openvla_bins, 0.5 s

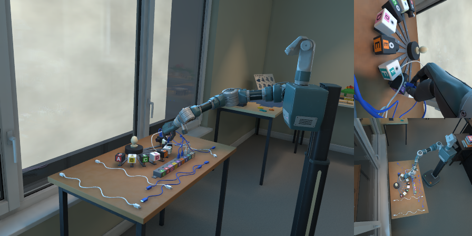R -51 128 1876, -2 67 74, -100 2 -5, 0, tips 19 36 124, 16 57 126, 7 45 63, -10 43 56, -22 42 51. Base. Camera 714, 7 -96 -26

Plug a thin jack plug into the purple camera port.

127 132 126 129 128 129 0 127 128 128 128 128 128 128 128 128 128 128 128 128 128 128 128 128 128
